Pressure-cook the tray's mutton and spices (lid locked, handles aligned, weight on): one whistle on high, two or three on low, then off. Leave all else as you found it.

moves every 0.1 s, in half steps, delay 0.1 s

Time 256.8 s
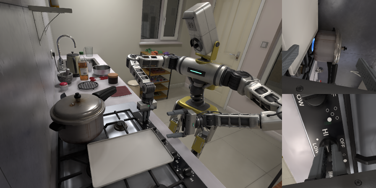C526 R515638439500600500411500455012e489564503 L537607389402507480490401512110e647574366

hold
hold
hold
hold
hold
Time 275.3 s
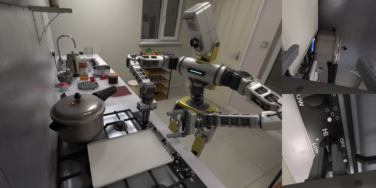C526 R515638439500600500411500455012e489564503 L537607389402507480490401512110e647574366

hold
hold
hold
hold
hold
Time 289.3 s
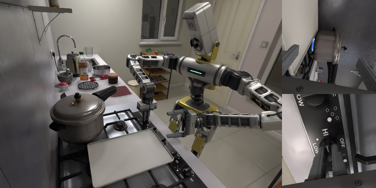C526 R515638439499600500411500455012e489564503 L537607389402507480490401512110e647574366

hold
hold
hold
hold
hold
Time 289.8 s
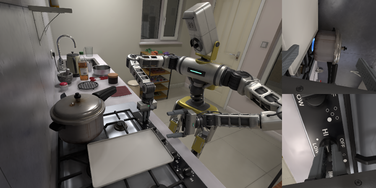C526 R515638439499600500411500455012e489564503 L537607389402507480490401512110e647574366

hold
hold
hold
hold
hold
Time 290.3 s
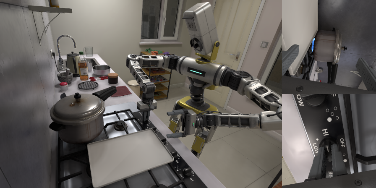C526 R515638439499600500411500455012e489564503 L537607389402507480490401512110e647574366

hold
hold
hold
hold
hold
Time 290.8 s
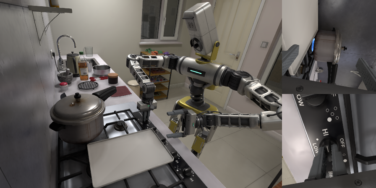C526 R515638439499600500411500455012e489564503 L537607389402507480490401512110e647574366

hold
hold
hold
hold
hold
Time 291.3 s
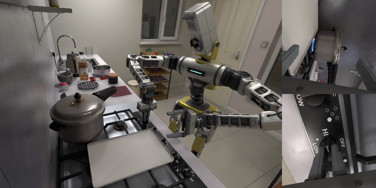C526 R515638439499600500411500455012e489564503 L537607389402507480490401512110e647574366

hold
hold
hold
hold
hold
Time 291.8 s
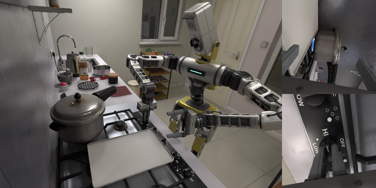C526 R515638439499600500411500455012e489564503 L537607389402507480490401512110e647574366

hold
hold
hold
hold
hold
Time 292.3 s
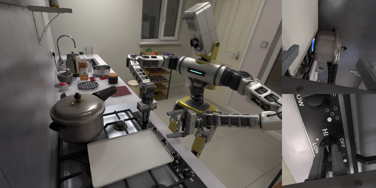C526 R515638439499600500411500455012e489564503 L537607389402507480490401512110e647574366

hold
hold
hold
hold
hold
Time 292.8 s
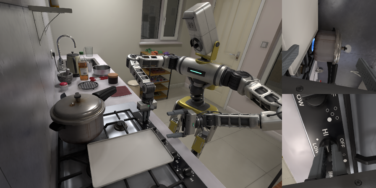C526 R515638439499600500411500455012e489564503 L537607389402507480490401512110e647574366

hold
hold
hold
hold
hold
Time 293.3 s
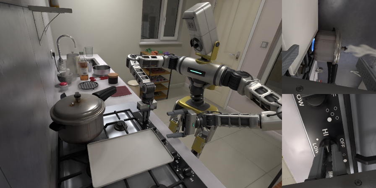C526 R515638439499600500411500455012e489564503 L537607389402507480490401512110e647574366

hold
hold
hold
hold
hold
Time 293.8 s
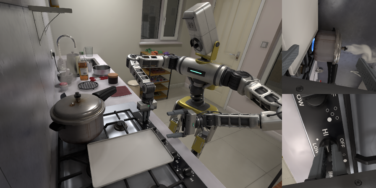C526 R515638439499600500411500455012e489564503 L537607389402507480490401512110e647574366

hold
hold
hold
hold
hold
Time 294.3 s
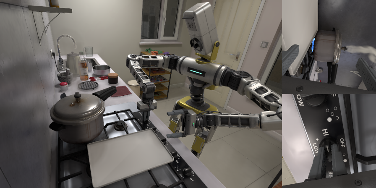C526 R515638439499600500411500455012e489564503 L537607389402507480490401512110e647574366

hold
hold
hold
hold
hold
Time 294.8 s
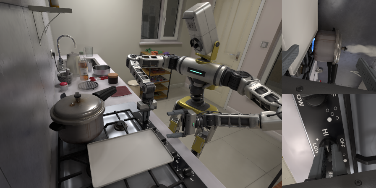C526 R515638439499600500411500455012e489564503 L537607389402507480490401512110e647574366

hold
hold
hold
hold
hold
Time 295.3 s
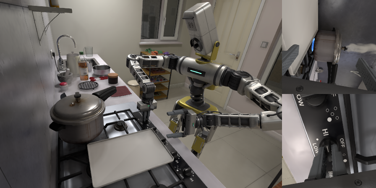C526 R515638439499600500411500455012e489564503 L537607389402507480490401512110e647574366

hold
hold
hold
hold
hold
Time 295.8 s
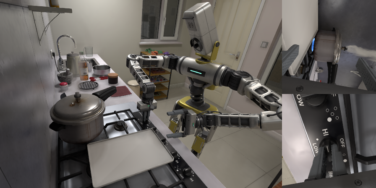C526 R515638439499600500411500455012e489564503 L537607389402507480490401512110e647574366

hold
hold
hold
hold
hold
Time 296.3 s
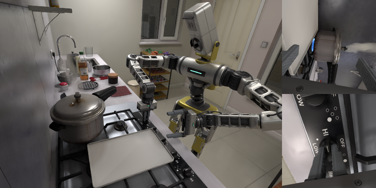C526 R515638439499600500411500455012e489564503 L537607389402507480490401512110e647574366

hold
hold
hold
hold
hold
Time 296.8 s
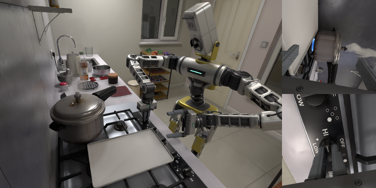C526 R515638439499600500411500455012e489564503 L537607389402507480490401512110e647574366

hold
hold
hold
hold
hold
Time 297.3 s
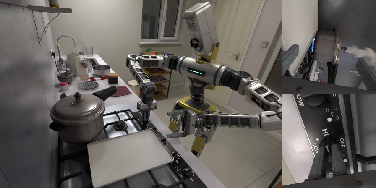C526 R515638439499600500411500455012e489564503 L537607389402507480490401512110e647574366

hold
hold
hold
hold
hold
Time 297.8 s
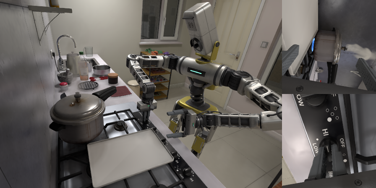C526 R515638439499600500411500455012e489564503 L537607389402507480490401512110e647574366

hold
hold
hold
hold
hold
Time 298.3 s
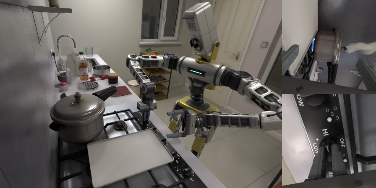C526 R515638439499600500411500455012e489564503 L537607389402507480490401512110e647574366

hold
hold
hold
hold
hold
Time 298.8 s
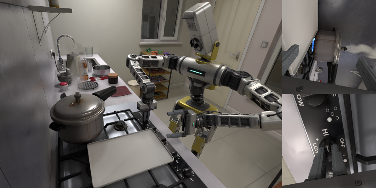C526 R515638439499600500411500455012e489564503 L537607389402507480490401512110e647574366

hold
hold
hold
hold
hold
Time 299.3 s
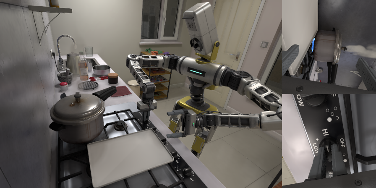C526 R515638439499600500411500455012e489564503 L537607389402507480490401512110e647574366

hold
hold
hold
hold
hold
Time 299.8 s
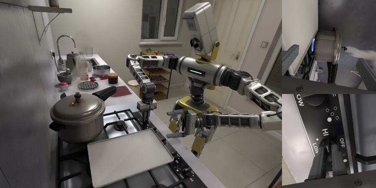C526 R515638439499600500411500455012e489564503 L537607389402507480490401512110e647574366

hold
hold
hold
hold
R503500497500476498500
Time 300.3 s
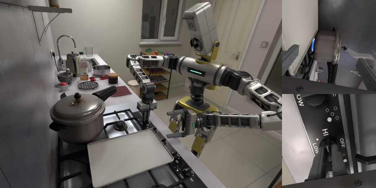C526 R515638439499600500411500455012e489564503 L537607389402507480490401512110e647574366

R503500497500454498500
R503500497500440498500
R503500497500430498500
R503500497500422498500e500494500
R503500497500420498500
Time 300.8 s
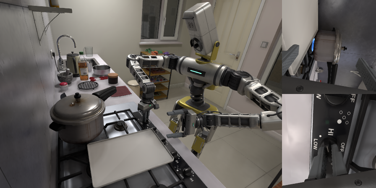C526 R515638439499600500442500418012e489564503 L537607389402507480490401512110e647574366

R503500497502418498500
R504500499502418498500
R504500499500422498500
R504500499500426498500
R504500499500434498500
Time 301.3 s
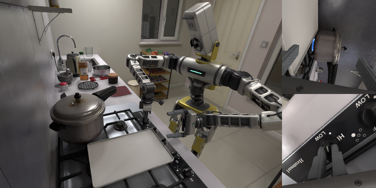C526 R515638439499600500512500401012e489564503 L537607389402507480490401512110e647574366

R504500499500444498500e500494500
R504500499500466498500
hold
hold
hold
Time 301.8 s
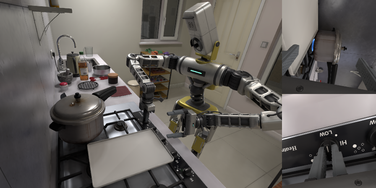C526 R515638439499600500543500410012e489563503 L537607389402507480490401512110e647574366

hold
hold
hold
hold
hold
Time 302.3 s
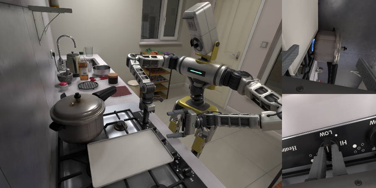C526 R515638439499600500544500410012e489563503 L537607389402507480490401512110e647574366

hold
hold
hold
hold
hold
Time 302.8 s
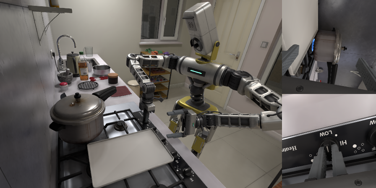C526 R515638439499600500544500410012e489563503 L537607389402507480490401512110e647574366

hold
hold
hold
hold
hold
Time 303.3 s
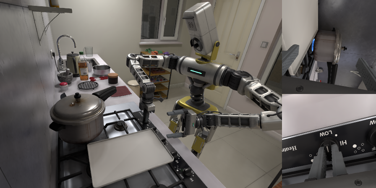C526 R515638439499600500544500410012e489563503 L537607389402507480490401512110e647574366

hold
hold
hold
hold
hold
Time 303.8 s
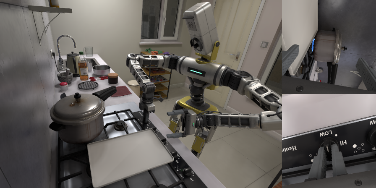C526 R515638439499600500544500410012e489563503 L537607389402507480490401512110e647574366

hold
hold
hold
hold
hold
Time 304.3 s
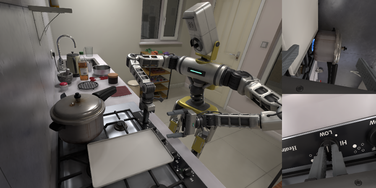C526 R515638439499600500544500410012e489563503 L537607389402507480490401512110e647574366

hold
hold
hold
hold
hold
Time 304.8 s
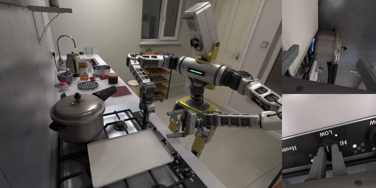C526 R515638439499600500544500410012e489563503 L537607389402507480490401512110e647574366

hold
hold
hold
hold
hold
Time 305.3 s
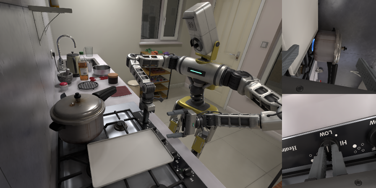C526 R515638439499600500544500410012e489563503 L537607389402507480490401512110e647574366

hold
hold
hold
hold
hold
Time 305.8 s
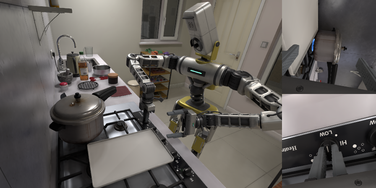C526 R515638439499600500544500410012e489563503 L537607389402507480490401512110e647574366

hold
hold
hold
hold
hold
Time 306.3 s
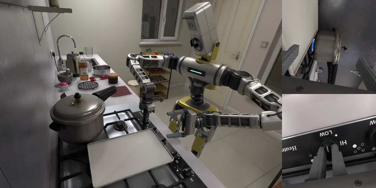C526 R515638439499600500544500410012e489563503 L537607389402507480490401512110e647574366

hold
hold
hold
hold
hold
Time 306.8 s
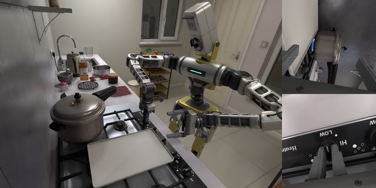C526 R515638439499600500544500410012e489563503 L537607389402507480490401512110e647574366

hold
hold
hold
hold
hold
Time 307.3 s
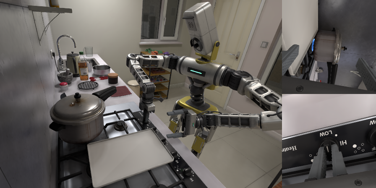C526 R515638439499600500544500410012e489563503 L537607389402507480490401512110e647574366

hold
hold
hold
hold
hold
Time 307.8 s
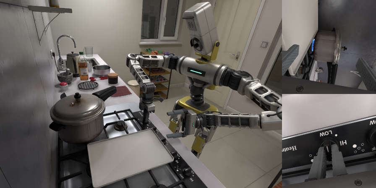C526 R515638439499600500544500410012e489563503 L537607389402507480490401512110e647574366

hold
hold
hold
hold
hold
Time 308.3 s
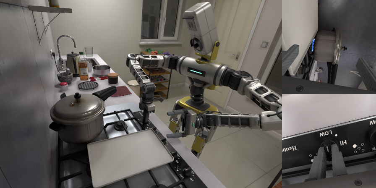C526 R515638439499600500544500410012e489563503 L537607389402507480490401512110e647574366

hold
hold
hold
hold
hold
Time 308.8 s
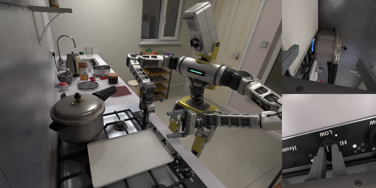C526 R515638439499600500544500410012e489563503 L537607389402507480490401512110e647574366

hold
hold
hold
hold
hold
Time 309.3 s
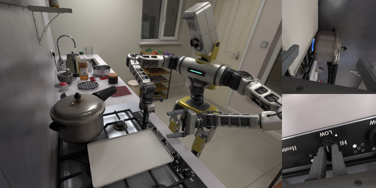C526 R515638439499600500544500410012e489563503 L537607389402507480490401512110e647574366

hold
hold
hold
hold
hold
